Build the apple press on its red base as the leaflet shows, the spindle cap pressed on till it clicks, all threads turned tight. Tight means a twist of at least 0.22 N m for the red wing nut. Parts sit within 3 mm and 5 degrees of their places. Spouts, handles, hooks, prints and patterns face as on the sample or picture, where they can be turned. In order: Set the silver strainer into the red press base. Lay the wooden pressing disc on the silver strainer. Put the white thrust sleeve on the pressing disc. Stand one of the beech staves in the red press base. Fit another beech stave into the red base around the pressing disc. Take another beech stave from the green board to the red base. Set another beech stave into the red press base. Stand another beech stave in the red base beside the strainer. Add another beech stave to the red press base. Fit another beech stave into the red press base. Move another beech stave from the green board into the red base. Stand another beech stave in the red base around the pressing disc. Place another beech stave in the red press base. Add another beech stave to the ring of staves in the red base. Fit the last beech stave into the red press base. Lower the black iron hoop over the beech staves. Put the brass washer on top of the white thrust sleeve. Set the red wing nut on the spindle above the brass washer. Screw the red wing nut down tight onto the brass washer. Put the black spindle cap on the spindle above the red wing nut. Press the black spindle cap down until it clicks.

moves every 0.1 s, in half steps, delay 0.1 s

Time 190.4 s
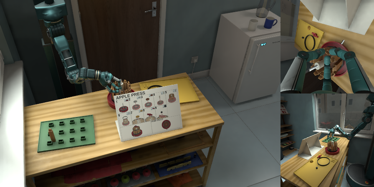C541 R466791594561579498421561499015t500484652i514508652m486508652e389797637

R413482433496530525500
R412486435496530525500
R411490437498530526500i501500500m499500500
R411494437501530525500
R409498436501530525500
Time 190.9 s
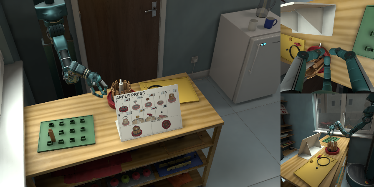C541 R443787576539590483412542520016t500483652i514508652m486508652e385792629

R409500436503528526500
R408502438503528526500
R408504438503530526500
R410506439503530524500
R411508437506530523500
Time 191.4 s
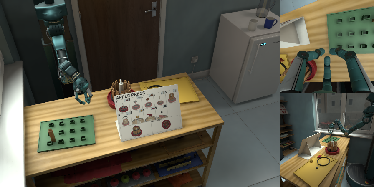C541 R418788559513597478413522544017t500483652i514508652m486508652e381785621

R411510437506530523500
R409510436508530524500
R409512436508530524500
R410512434508530524500
R413514433509528522500
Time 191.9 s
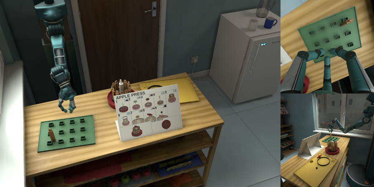C541 R395791543488598485425501567017t500483652i514508652m486508652e376775612

R413514433511528523500
R418516436510526521500
R428516439511524519500
R446518452506518514500
R466518469504512509500
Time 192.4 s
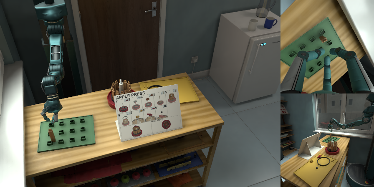C541 R373795527469595501445481581017t500483652i514508652m486508652e372756603

R486516484500506504500
R496504494499502502500
hold
R503500499
hold
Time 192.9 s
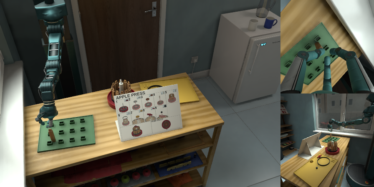C541 R370797524466594503449479583017t500483652i514508652m486508652e372752602

hold
R501514498
R501530498
R501542498500498500500
R501542498500498500500
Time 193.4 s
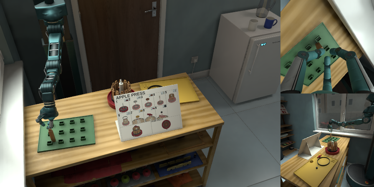C541 R370801524466594503448479583017t500483652i514508652m486508652e372753602

R502538501
R502532501
R500518500
R500506500
hold
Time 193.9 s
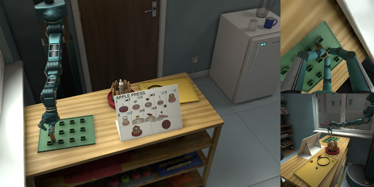C541 R370809524466594503448479582017t500483652i514508652m486508652e372755602

hold
Rt500504500i496498500m504498500
hold
Rt500504500i496498500m504497500
Rt500501500i498499499m502499499
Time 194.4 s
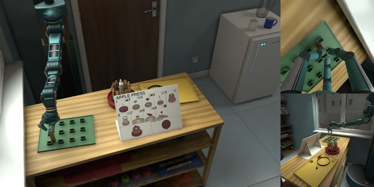C541 R370809524466594503448479582009t500487652i511506652m489506653e372755602

Rt500502499i497499498m503498498
Ri498499499
R500490500
R500470500
R512448508500496500500
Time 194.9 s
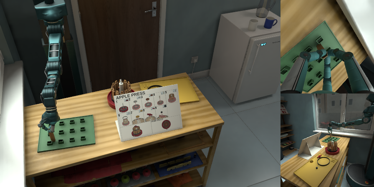C541 R370806524466594502448479582006t500488652i509505651m490506652e372755602

R531434523500488500500
R556434540501480498500
R574442553501474498500
R586456560503472499500
R591466560502472501500
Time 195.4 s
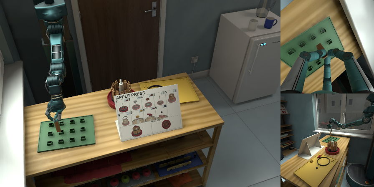C541 R385791534467594496434480572006t500488652i509505651m490506652e379763606

R594470557502472501500
R596472558502470501500
R596474558503472499500
R597478556503472499500
R597480556502472501500
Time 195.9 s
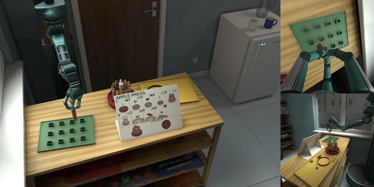C541 R409784549469594488418479553006t500488652i509505651m490506652e392767613

R597482556500472500500
R597482556500472500500
R598484554501472498500
R598484554500472500500
R598486554500474500500
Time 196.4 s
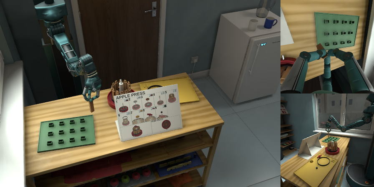C541 R434780563472594481407479530006t500488652i509505651m490506652e405766620

R598488554500474500500
R599490557501472498500
R598492559500470500500
R596492558500470500500
R595494560498470499500
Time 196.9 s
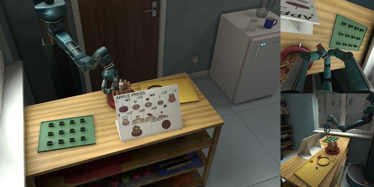C541 R459778578477594474403478506006t500488652i509505651m490506652e418762629

R594498561499470497500
R594502563501470498500
R593506565500468500500
R588512569498466499500
R584516574498464499500
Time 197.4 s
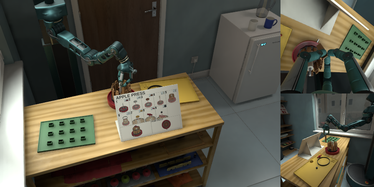C541 R483779594486594468405478479006t500488652i509505651m490506652e429757639

R573524577500464500500
R559534582500462500500
R535546581501462498500
R512556578501464498500
R493556562502472501500
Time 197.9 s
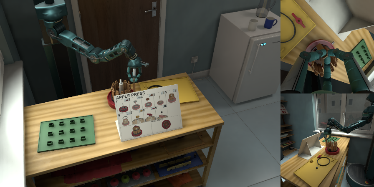C541 R496788615497594465416479450006t500488652i509505651m490506652e432764650

R485548539502482501500
R486530518
R492514507
hold
R500500500
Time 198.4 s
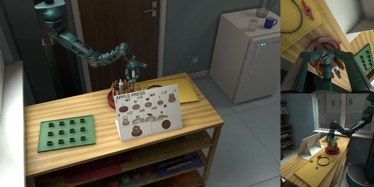C541 R494795620500594465421479443006t500488652i509505651m490506652e429772653

hold
R495502497
R486506497502498501500
R479510498
R477510497
R481512497502500501500
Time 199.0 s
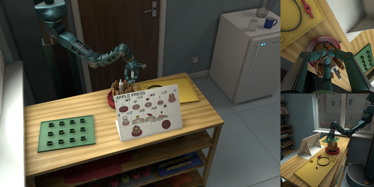C541 R491797620500594466421479442006t500488652i509505651m490506652e427775653

R492512498
R498512499
R500512500
R500508500
hold
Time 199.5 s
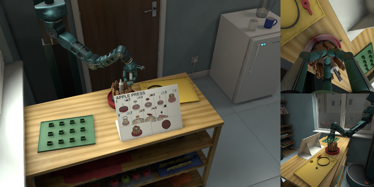C541 R489800619499594467421479442006t500488652i509505651m490506652e426777653

hold
R499504502494500499500
R501504503485498499500
R500504504477498497500
R499504506471498496500
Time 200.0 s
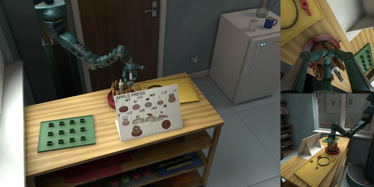C541 R489800620501591459422475443006t500488652i509505651m490506652e425780656

R497506505467498494500
R500506504466498496500
R498506504468498497500
R500508504471498496500
R499512502479498498500t500500501i498499499m504499499
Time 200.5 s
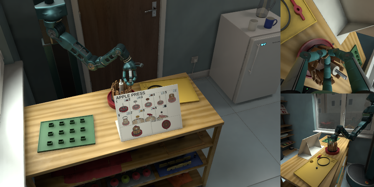C541 R489800620506576435421464450007t500489651i510506652m490506652e421788665

R500518500487498500500
R498526499
R499532497
R499526497m504499498
Rm504499498
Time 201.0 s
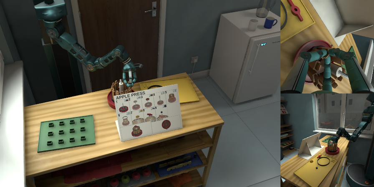C541 R489803620507572431421461452007t500489652i510506652m490506652e419792667

Rm504499498
Rm504500498
R499510497i497499499m503500499
R501498498i499500500m501500500
R501486498t500499500i501500500m499500500
R501472498t500499500i501501500m499501500
R500464500t500498500i502501500m498501500
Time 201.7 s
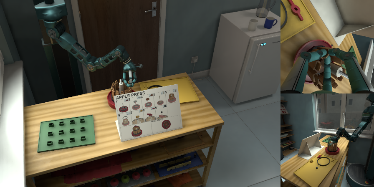C541 R489802620506572431422461452008t500488652i511506652m489507652e420790667

R499474502t500496500i503502500m497502500
hold
Rt500497500
R501500498i501501500
hold
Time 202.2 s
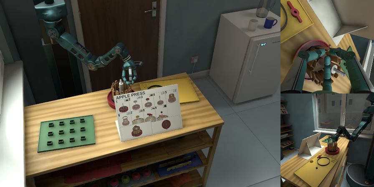C541 R489798620506572431421461452016t500484652i514508652m486508652e421789666

hold
R498480499t500494500i505503500m495503500
R496456494501502498500t500488500i510506500m490506500
R492428480504508497500t500484500i514508500m486508500
R483416467506514496500t500484500i515509500m485508500
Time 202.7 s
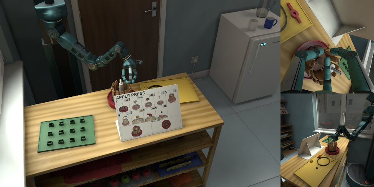C541 R489792620506572431421462452032t500475652i520512652m479512652e424785664

R467426445509522496500
R449450429513530493500
R433476424515536492500
R424496428516536490500
R417510433514536489500
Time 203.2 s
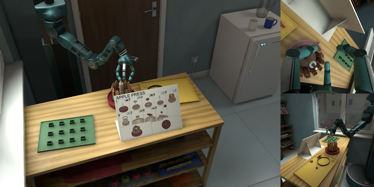C541 R477779604495579439410471469060t500462652i533519652m467519652e424778651

R413518438513536488500
R407522444511536488500
R403524448511536488500
R398526453509536487500
R396526456509536487500
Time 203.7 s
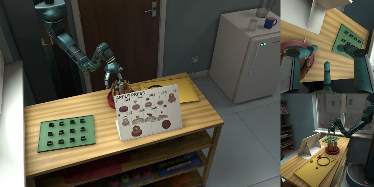C541 R454784589487586452401483497060t500462652i533519652m467519652e411785641

R394526462507536486500
R392526465507536486500
R391526472507534486500
R389524475505534487500
R387522481503534486500
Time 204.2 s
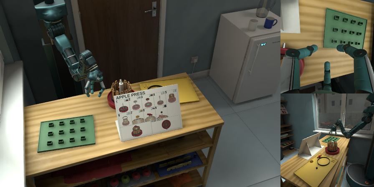C541 R426791581485591462404496527060t500462652i533519652m467519652e394793636

R385520484503534486500
R386518490503534486500
R385516493501534485500
R384512499499532484500
R384508504499532484500
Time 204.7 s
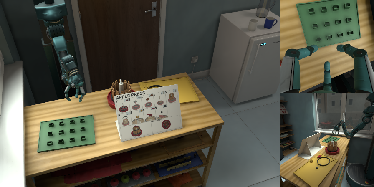C541 R397796577488594468416508554060t500462652i533519652m467519652e376801637

R384502508498534486500
R385498511497534485500
R385492514495534484500
R387486515495534484500
R393478511494534486500
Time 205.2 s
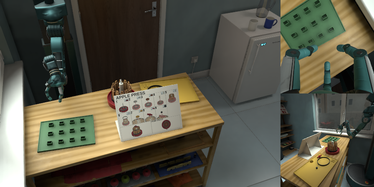C541 R367795580493594468438521575060t500462652i533519652m467519652e359804640

R402476507493532487500
R424478500494526490500
R446484495496518494500
R474490494
R493496496500504500500
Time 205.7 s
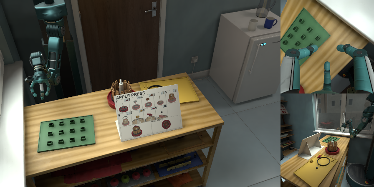C541 R347790580495594465459530586060t500462652i533519652m467519652e349803639

hold
hold
hold
B500500503
B499500509
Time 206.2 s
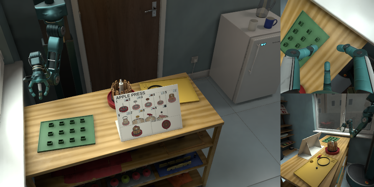C541 R347790580494594465459530586060t500462652i533519652m467519652e349803638

B499500517
B498500525
R502500501 B498500532
B497500539
B497500545
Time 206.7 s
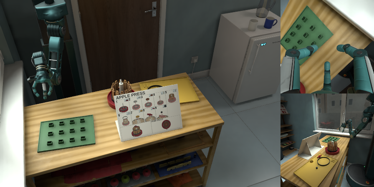C541 R356790580497594465453530583060t500462652i533519652m467519652e355803639

B497500551
R502500501 B497500556
B496500562
B495500567
B495500572
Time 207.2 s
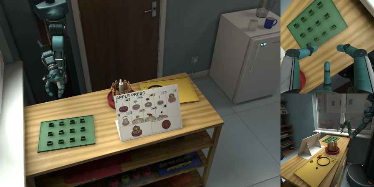C541 R380790585504594465437530572060t500462652i533519652m467519652e367803643

B495500576
R502500501500498500500 B495500580
B494500583
B494500586
B494499588
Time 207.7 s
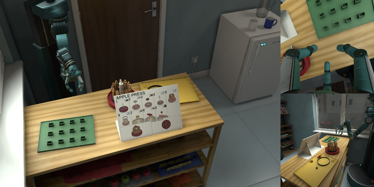C541 R410790599514594467419530551060t500462652i533519652m467519652e382803651

B494499590
B494499590
B494499590
B494499590
B494499589
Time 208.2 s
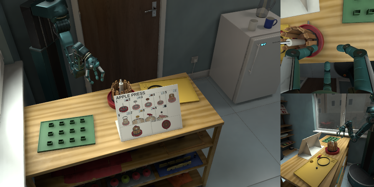C541 R438790625523594473407530523060t500462652i533519652m467519652e395803666

B494499588
B494499585
B495499582
B495499579
B495499576
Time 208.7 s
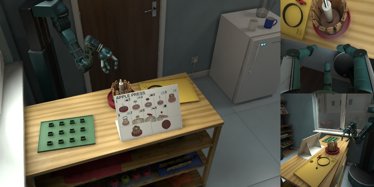C541 R456790657530594482405530494060t500462652i533519652m467519652e403803682

B495499571
B496499566
R498500499 B496500561
B496500555
B497500549
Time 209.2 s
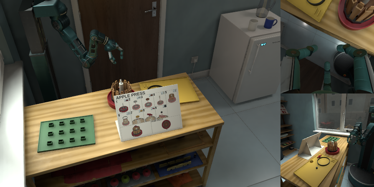C541 R463790687534594490409530470060t500462652i533519652m467519652e405803696

B498500543
R501500498 B498500537
R501500498 B498500531
B498500523
B499500516
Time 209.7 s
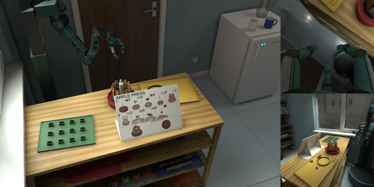C541 R464790701535594494414530460060t500462652i533519652m467519652e405803704

R499500497500502500500 B499500508
R501500498
hold
hold
B502500500
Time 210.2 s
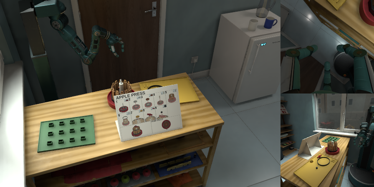C541 R464790703535594495414530458060t500462652i533519652m467519652e405803704

B507500500
R500500500 B514500500
B522500499
B530500499
B538500499
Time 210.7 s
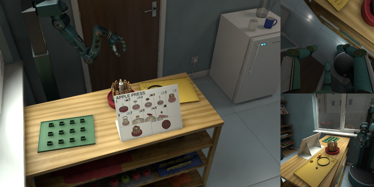C541 R469790705535593495414530459060t500462652i533519652m467519652e412803707

B545500499
B550500498
B556500497
B561500497
B566500497
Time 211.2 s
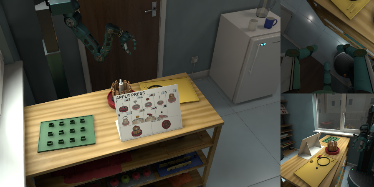C541 R492790713535593494414530459060t500462652i533519652m467519652e437803716

B569500496
B573500496
B575500496
B576500496
B577500495
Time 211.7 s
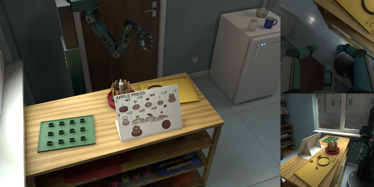C541 R527790724535594494413530460060t500462652i533519652m467519652e472803728

B576499495
B575499495
B573500497
B570500499
B567500497
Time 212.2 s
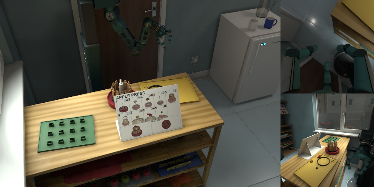C541 R563790735535594493413530462060t500462652i533519652m467519652e508803740

B563500496
B557500497
B552500497
B546500497
B539500497
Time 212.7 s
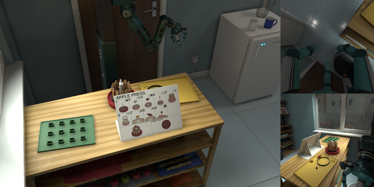C541 R592790744534594493412530463060t500462652i533519652m467519652e535803749

B532500498
B524500498
B516500499
B508500499
B503500497
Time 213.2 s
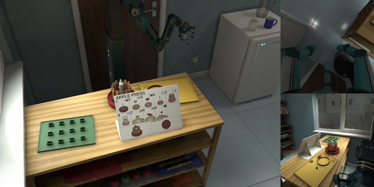C541 R604790747534594493412529463060t500462652i533519652m467519652e546803752

B502500489
B504500477
B507500464
R503502499 B509499453
B511499443
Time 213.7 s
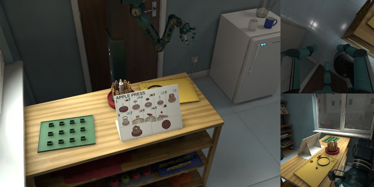C541 R605790739534593490409530470060t500462652i533519652m467519652e547803747

R499500497 B512499435
B513499429
R499500497 B514499423
B515499419
B515498417
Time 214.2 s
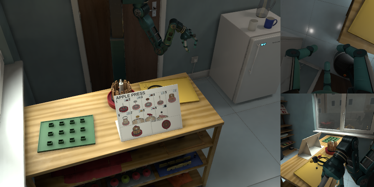C541 R602790710531594482405530493060t500462652i533519652m467519652e548803732

B515498416
B515498418
B515499423
B514499429
B512499435
